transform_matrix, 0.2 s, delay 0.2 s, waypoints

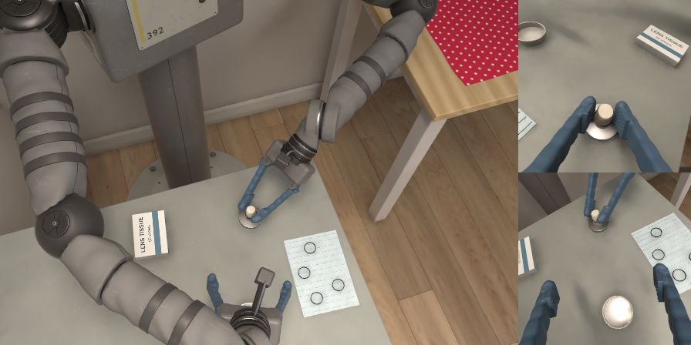R 565 -146 928, -53 37 -76, 63 78 -5, 124. L 408 -32 839, 10 -76 -64, -99 -14 1, 24. Camera 775 -301 1877, -37 29 -88, 57 82 3
right matrix: -0.574 0.628 -0.525 0.565 0.509 0.776 0.373 -0.146 0.642 -0.054 -0.765 0.928; gripper: 0.124
left matrix: 0.093 -0.990 0.102 0.408 -0.638 -0.138 -0.758 -0.032 0.765 0.006 -0.645 0.839; gripper: 0.024

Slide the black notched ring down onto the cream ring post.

right matrix: -0.564 0.639 -0.523 0.564 0.512 0.768 0.386 -0.146 0.648 -0.050 -0.760 0.928
left matrix: 0.097 -0.990 0.101 0.408 -0.632 -0.140 -0.762 -0.032 0.769 0.010 -0.640 0.833; gripper: 0.015
